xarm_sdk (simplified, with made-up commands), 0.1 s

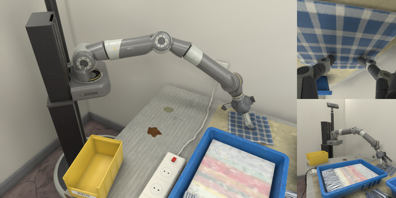R 871 -339 29, 49 -21 -85, 44 90 4, 56, tips 0 -41 176, 30 125 157, 0 38 178, -30 125 157. Camera 104 -1078 861, 20 77 -60, 97 -26 0
arm.set_servo_cartesian([871.1, -339.3, 28.9, 177.4, 31.8, 152.3])
arm.set_gripper_position(311)
arm.move_thumb(0.0, -41.0, 175.6)
arm.move_index(30.3, 125.0, 156.6)
arm.move_middle(0.0, 38.0, 178.0)
arm.move_ring(-30.3, 125.0, 156.5)

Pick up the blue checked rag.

arm.set_servo_cartesian([871.2, -339.3, 22.7, 177.4, 31.8, 152.3])
arm.move_thumb(0.0, -40.9, 175.7)
arm.move_index(30.3, 125.0, 156.5)
arm.move_middle(0.0, 38.3, 178.0)
